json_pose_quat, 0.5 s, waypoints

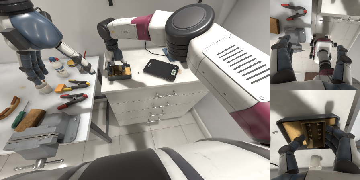R 719 34 44, 5 0 -100, 1 100 0, 55, tips 0 -37 145, 23 36 146, 0 36 146, -23 36 146. L 489 168 240, 0 0 -100, 0 -100 0, 126, tips 0 76 145, 23 -74 147, 0 -74 147, -23 -74 147. Camera 246 -11 427, 60 -9 -79, -15 -99 0
{"right": {"position": [0.719, 0.034, 0.044], "rotation": [0.025, 0.003, 1.000, 0.001], "gripper": 0.055, "thumb": [0.000, -0.037, 0.145], "index": [0.023, 0.036, 0.146], "middle": [0.000, 0.036, 0.146], "ring": [-0.023, 0.036, 0.146]}, "left": {"position": [0.489, 0.168, 0.240], "rotation": [0.001, 1.000, 0.000, 0.000], "gripper": 0.126, "thumb": [0.000, 0.076, 0.145], "index": [0.023, -0.074, 0.147], "middle": [0.000, -0.074, 0.147], "ring": [-0.023, -0.074, 0.147]}}

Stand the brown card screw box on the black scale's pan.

{"right": {"position": [0.719, 0.034, 0.049], "rotation": [0.009, 0.003, 1.000, 0.004], "gripper": 0.040, "thumb": [0.000, -0.026, 0.143], "index": [0.023, 0.030, 0.146], "middle": [0.000, 0.030, 0.146], "ring": [-0.023, 0.029, 0.145]}}
